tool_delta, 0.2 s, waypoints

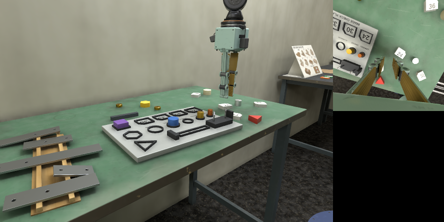R 244 212 917, -1 100 -1, 66 2 75, 34. Base. Camera 1153, 0 31 95, 100 0 0

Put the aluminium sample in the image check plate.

R500606498498500501500 B500500500
